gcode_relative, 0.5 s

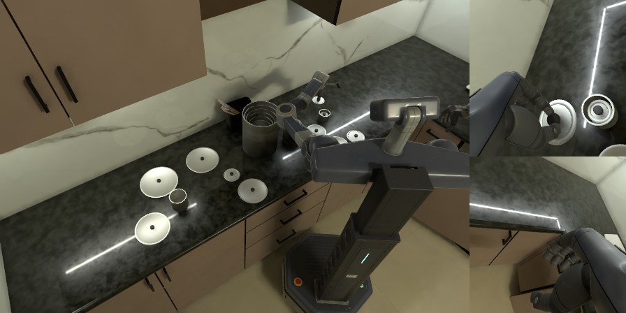R 399 -413 279, 0 0 -100, 100 0 0, 48, tips 15 15 124, 21 79 125, 4 79 125, -13 80 122, -27 81 109. L 708 117 167, 0 0 -100, -97 23 0, 6, tips 15 -32 124, 16 -60 126, 7 -46 63, -10 -43 56, -22 -42 51. Base. Camera -715 473 1321, 64 6 -77, 7 -100 -2

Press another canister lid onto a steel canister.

T1 G91 G1 X0.0 Y0.0 Z0.0 A0.0 B0.0 C0.0 S48.7
T2 G91 G1 X5.5 Y-51.4 Z-71.1 A0.0 B0.0 C0.0 S0.0
